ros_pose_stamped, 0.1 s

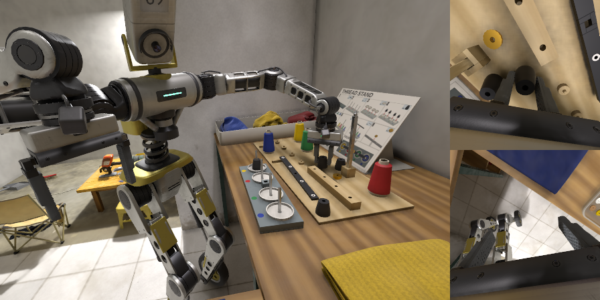R 311 -347 1037, 0 0 -100, 0 -100 0, 110. L 498 351 849, 0 0 -100, -100 -1 0, 35. Base. Camera 681 -445 1208, -60 72 -35, 79 61 -9
right_pose: {position: {x: 0.3106, y: -0.3472, z: 1.0373}, orientation: {x: 1.000, y: 0.000, z: 0.000, w: 0.000}}
right_gripper: {position: 0.1100}
left_pose: {position: {x: 0.4983, y: 0.3510, z: 0.8490}, orientation: {x: -0.712, y: 0.703, z: 0.002, w: 0.001}}
left_gripper: {position: 0.0351}
base: {forward: 0.0000, left: 0.0000, turn_left: 0.000}

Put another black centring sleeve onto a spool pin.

right_pose: {position: {x: 0.3103, y: -0.3474, z: 1.0374}, orientation: {x: 1.000, y: 0.000, z: 0.000, w: 0.000}}
left_pose: {position: {x: 0.4839, y: 0.3342, z: 0.8833}, orientation: {x: -0.710, y: 0.704, z: 0.002, w: 0.001}}
left_gripper: {position: 0.0251}
base: {forward: -0.0001, left: 0.0000, turn_left: 0.000}
